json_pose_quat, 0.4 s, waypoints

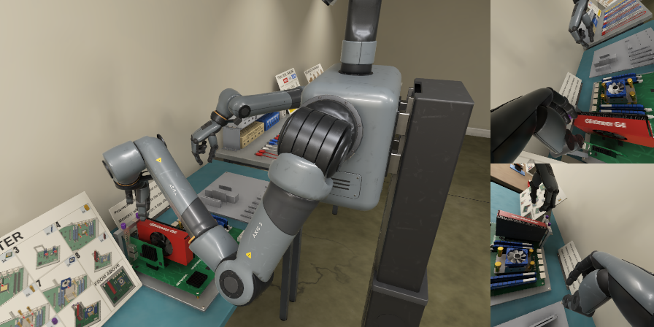R 533 -186 209, 0 0 -100, 74 67 0, 7, tips 16 30 124, 25 63 125, 6 44 74, -13 40 67. L 532 145 196, 1 0 -100, -60 80 0, 30, tips 17 -23 123, 26 -70 125, 6 -70 124, -13 -40 66. Base. Camera -33 741 702, 37 -83 -43, -91 -41 0
{"right": {"position": [0.533, -0.186, 0.209], "rotation": [0.000, -0.407, -0.913, -0.001], "gripper": 0.007, "thumb": [0.016, 0.030, 0.124], "index": [0.025, 0.063, 0.125], "middle": [0.006, 0.044, 0.074], "ring": [-0.013, 0.040, 0.067]}, "left": {"position": [0.532, 0.145, 0.196], "rotation": [0.004, -0.318, 0.948, 0.001], "gripper": 0.030, "thumb": [0.017, -0.023, 0.123], "index": [0.026, -0.070, 0.125], "middle": [0.006, -0.070, 0.124], "ring": [-0.013, -0.040, 0.066]}, "base": [0.000, 0.000, 0.000]}

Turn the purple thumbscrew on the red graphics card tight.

{"right": {"position": [0.533, -0.185, 0.209], "gripper": 0.008, "thumb": [0.016, 0.029, 0.124], "index": [0.025, 0.062, 0.125], "middle": [0.006, 0.044, 0.075], "ring": [-0.013, 0.041, 0.066]}, "left": {"position": [0.455, 0.195, 0.210], "rotation": [0.000, -0.417, 0.909, 0.002], "gripper": 0.031, "thumb": [0.018, -0.023, 0.123], "index": [0.026, -0.071, 0.125]}}
